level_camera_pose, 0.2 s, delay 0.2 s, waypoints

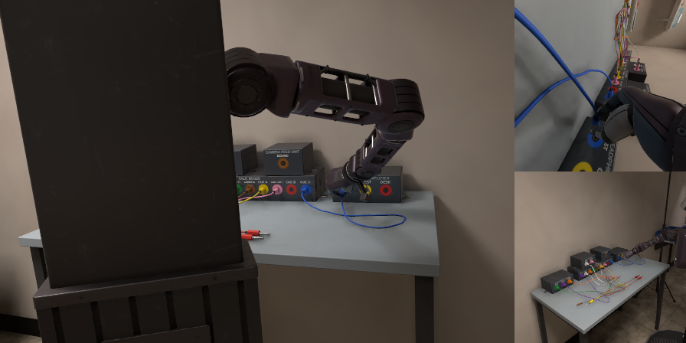R 220 319 1204, 30 61 73, -92 0 38, 3, tips 12 28 104, 15 49 105, 5 38 52, -9 36 47, -18 35 43. Base. Camera 363, -2 19 98, 100 8 0
R555580551530561573408500538003t500500500i500500500m500500500r500500500l500500500 B500500500

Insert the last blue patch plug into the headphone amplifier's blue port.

R555580552530561573408500538000t503521491i502479490r501499500l501499501
